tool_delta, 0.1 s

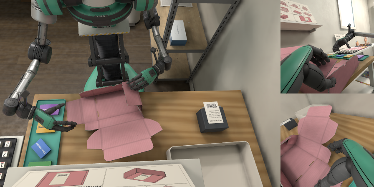R -295 809 269, 64 62 46, 57 2 -82, 96, tips 15 -12 123, 21 106 124, 4 107 125, -13 107 122, -28 105 102. L -4 830 462, -80 55 -23, 28 69 67, 44, tips 16 -18 124, 21 -78 126, 4 -77 125, -13 -81 122, -28 -74 109. Base. Camera 1696, 5 90 43, 100 -5 0

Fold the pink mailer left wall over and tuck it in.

R485549500493508512500t500500501i500500500m500500500r500500500l500500500 L499501501500500500499t499500500i500500500m500500500r500501500l500500500 B500500500
